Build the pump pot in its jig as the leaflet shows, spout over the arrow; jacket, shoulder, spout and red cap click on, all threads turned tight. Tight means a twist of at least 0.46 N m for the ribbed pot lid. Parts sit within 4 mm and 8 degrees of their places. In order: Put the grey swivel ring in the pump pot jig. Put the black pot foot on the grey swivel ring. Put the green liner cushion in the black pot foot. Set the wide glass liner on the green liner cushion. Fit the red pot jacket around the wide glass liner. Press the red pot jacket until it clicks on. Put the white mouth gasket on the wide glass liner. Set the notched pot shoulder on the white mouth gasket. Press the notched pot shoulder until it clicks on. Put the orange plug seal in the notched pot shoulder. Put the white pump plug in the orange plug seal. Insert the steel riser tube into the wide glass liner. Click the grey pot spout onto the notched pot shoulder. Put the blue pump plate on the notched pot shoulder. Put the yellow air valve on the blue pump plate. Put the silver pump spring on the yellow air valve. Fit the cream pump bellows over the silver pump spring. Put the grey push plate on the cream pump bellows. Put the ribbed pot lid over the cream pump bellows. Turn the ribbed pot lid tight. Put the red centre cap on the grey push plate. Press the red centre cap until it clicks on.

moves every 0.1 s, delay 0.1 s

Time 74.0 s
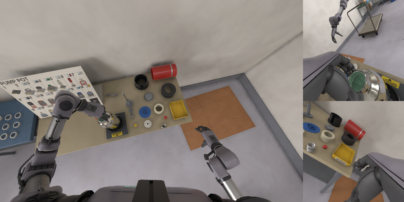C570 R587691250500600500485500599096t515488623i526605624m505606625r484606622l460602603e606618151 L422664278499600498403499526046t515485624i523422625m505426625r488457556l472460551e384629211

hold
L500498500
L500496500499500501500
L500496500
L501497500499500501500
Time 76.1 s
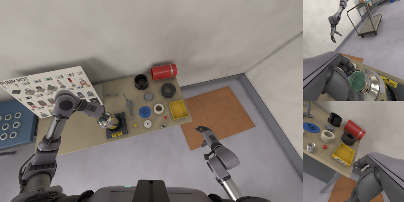C570 R587691250500600500485500599096t515488623i526605624m505606625r484606622l460602603e606618151 L422664278497600497404498526046t515485624i523422625m505426625r488457556l472460551e384630212

hold
L499501500
L499503500
L500504500
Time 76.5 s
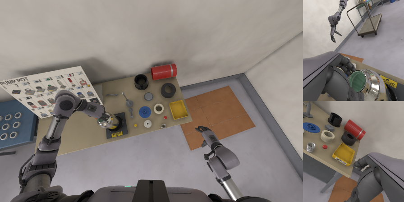C570 R587691250500600500485500599096t515488623i526605624m505606625r484606622l460602603e606618151 L421665277497600497403498526046t516485625i523422625m505426625r488457556l472460551e384630211

L500503500
hold
hold
L500499500
hold
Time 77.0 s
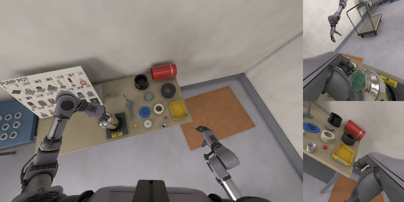C570 R587691250500600500485500599096t515488623i526605624m505606625r484606622l460602603e606618150 L421665278497600497404498526046t516485624i523422625m505426625r488457556l472460551e385630211

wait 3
L500499500
Lt502470493
hold
hold
L500500500t501482497i499510499m500509498
Lt500497500i500502500m500502500
Lt500501500i500499500m500499500
hold
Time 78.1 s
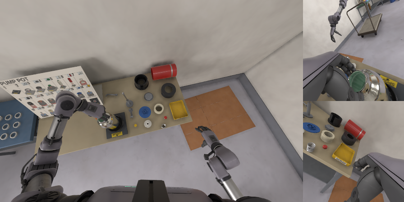C570 R587691250500600500485500599096t515488623i526605624m505606625r484606622l460602603e606618151 L422665278497600497404498526048t515486625i523421626m505425626r488457556l472460551e385630211

Lt501500500i500499500m500499500
Lt501500500i500499500m500499500
Lt501503500i500496500m500496500
Lt500507500i501492500m500490500r500502504l500502503
Lt499508500i501491500m500488500r500503506l501502505
Lt499505500i501495500m500492500r500503507l501502506
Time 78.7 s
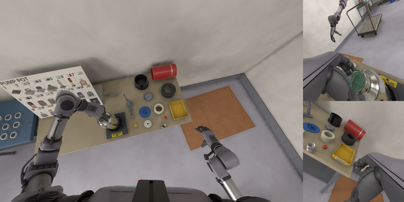C570 R587691250500600500485500599096t515488623i526605624m505606625r484606622l460602603e606618151 L421665278497600497404498526061t516492625i524414626m505417626r488458558l472461553e385630211

Li500499500r500501506l500501505
Li500502500r500500504
L500497500t500499500l500500502
L500490500i500501500r500500502
